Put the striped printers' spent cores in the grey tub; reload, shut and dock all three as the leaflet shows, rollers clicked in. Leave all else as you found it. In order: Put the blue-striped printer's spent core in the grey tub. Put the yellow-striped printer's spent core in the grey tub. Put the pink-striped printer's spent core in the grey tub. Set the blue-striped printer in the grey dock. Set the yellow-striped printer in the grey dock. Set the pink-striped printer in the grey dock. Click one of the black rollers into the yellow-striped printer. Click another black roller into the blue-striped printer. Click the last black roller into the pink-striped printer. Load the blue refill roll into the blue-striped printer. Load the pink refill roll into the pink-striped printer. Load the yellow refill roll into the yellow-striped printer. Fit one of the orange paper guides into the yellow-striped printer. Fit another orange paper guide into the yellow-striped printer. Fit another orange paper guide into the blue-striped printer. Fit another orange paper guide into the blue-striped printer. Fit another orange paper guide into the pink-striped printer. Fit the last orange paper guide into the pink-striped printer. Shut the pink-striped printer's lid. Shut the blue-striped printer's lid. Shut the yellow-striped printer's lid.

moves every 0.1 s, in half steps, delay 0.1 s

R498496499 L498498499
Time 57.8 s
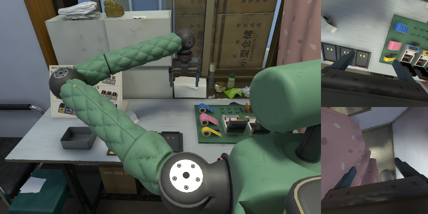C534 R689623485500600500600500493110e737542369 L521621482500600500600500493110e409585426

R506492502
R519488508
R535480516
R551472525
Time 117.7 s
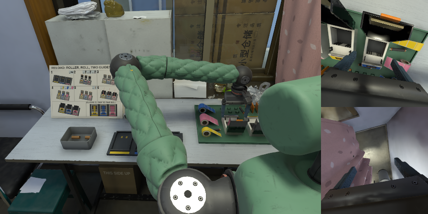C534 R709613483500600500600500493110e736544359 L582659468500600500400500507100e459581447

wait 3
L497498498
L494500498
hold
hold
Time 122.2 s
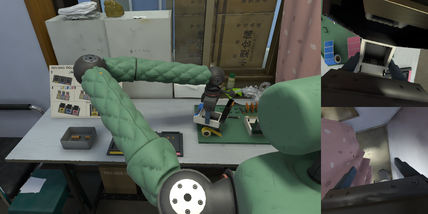C534 R709613483500600500600500493110e736544359 L547656462500600500466500406078e425575426

L418496483500448500500e442510451
L416496484499446502500
L418496483499446502500
L418496483500446500500
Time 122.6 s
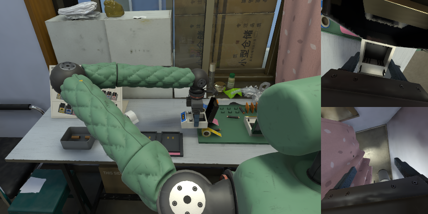C534 R709613483500600500600500493110e736544359 L531656459500600500501500400078e414577416

L420498484500448500500e445518443
L420498484500446500500e451516442
L420498484500446500500e452520440
L421502483499446502500e453526442
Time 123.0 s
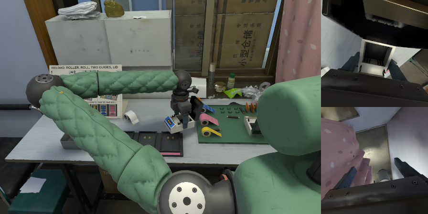C534 R709613483500600500600500493110e736544359 L514656456501600500541500409078e401581402

L426504483499448502500e460528446
L429506486500448500500e463530446
L429508486500446500500e465530445
L432512485500446500500
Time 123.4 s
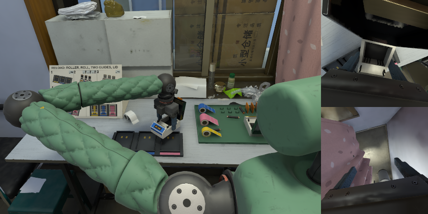C534 R709613483500600500600500493110e736544359 L495658452501600500578499437078e388589383

L435512488502446501500
L438514487499448502500
L442512488499452502500
L453510490500462500500
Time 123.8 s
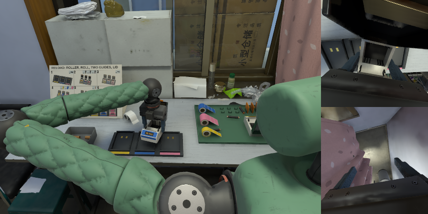C534 R709613483500600500600500493110e736544359 L482661450500600500595500469078e382596374

L465506490500470500500
L480502493500482500500
L492498497500492500500
L497498498
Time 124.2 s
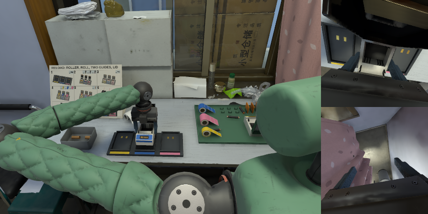C534 R709613483500600500600500493110e736544359 L475663449500600500600500491078e379601366

L498500499
L501500498
L501498498
hold
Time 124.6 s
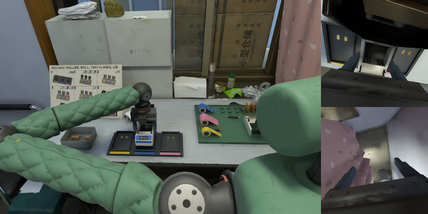C534 R709613483500600500600500493110e735544359 L474664449501600500600499493078e379601366

hold
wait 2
L504496498
Le507488515
hold
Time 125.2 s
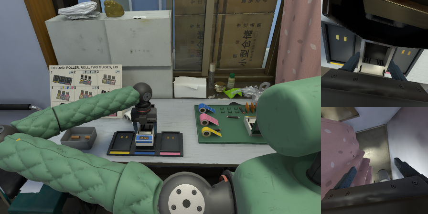C534 R709613483500600500600500493110e736544359 L474664449500600500600499493078e379601366

hold
hold
L498510499
L497524500502498501500
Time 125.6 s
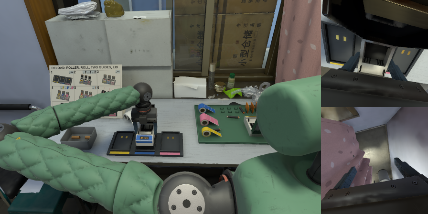C534 R709613483500600500600500493110e736544359 L474665449500600500600500493078e379600366

L497526500
L498520499
L500516497
L500510497
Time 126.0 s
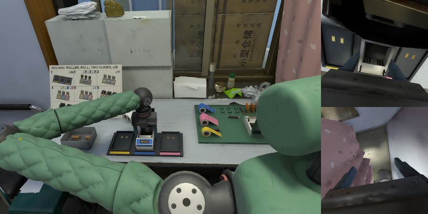C534 R709613483500600500600500493110e736544359 L474671449500600500600500493078e379602367

L501504498
hold
hold
L500500497502500501520
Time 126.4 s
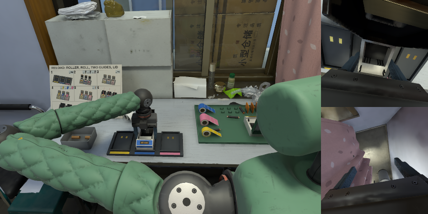C534 R709613483500600500600500493110e736544359 L474672449500600500600500493078e379602367

hold
hold
L501498498
hold
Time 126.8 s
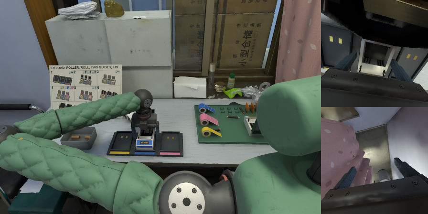C534 R709613483500600500600500493110e736544359 L474672449500600500600500493098e379602367

hold
hold
L498484499
L500466497
L500448497498504499500e505482506
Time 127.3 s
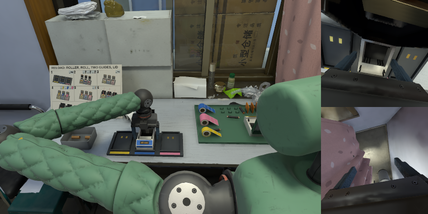C534 R709613483500600500600500493110e736544359 L474671449500600500600500493098e379602367

L501434498498510499500e504478505
L501422498500526500500e505478506
L501412498500542500500
L510412500500550500500
